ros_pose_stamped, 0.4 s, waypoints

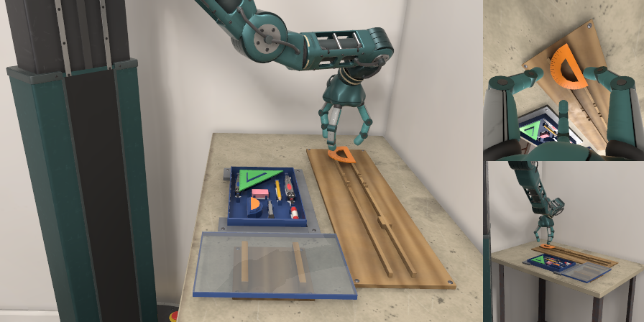R 259 459 53, 0 0 -100, 95 -32 0, 74, tips 0 -45 152, 39 23 153, -39 23 152. Base. Camera 722 -433 427, -60 69 -41, 75 66 2
pose: {position: {x: 0.2589, y: 0.4590, z: 0.0528}, orientation: {x: -0.812, y: -0.583, z: 0.001, w: 0.000}}
gripper: {position: 0.0743}
thumb: {thumb_x: 0.0000, thumb_y: -0.0455, thumb_z: 0.1525}
index: {index_x: 0.0394, index_y: 0.0227, index_z: 0.1527}
middle: {middle_x: -0.0394, middle_y: 0.0227, middle_z: 0.1521}
base: {forward: 0.0000, left: 0.0000, turn_left: 0.000}

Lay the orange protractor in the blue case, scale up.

pose: {position: {x: 0.2589, y: 0.4583, z: 0.0498}, orientation: {x: -0.812, y: -0.583, z: 0.001, w: 0.001}}
gripper: {position: 0.0748}
thumb: {thumb_x: 0.0000, thumb_y: -0.0457, thumb_z: 0.1525}
index: {index_x: 0.0396, index_y: 0.0230, index_z: 0.1527}
middle: {middle_x: -0.0399, middle_y: 0.0226, middle_z: 0.1521}
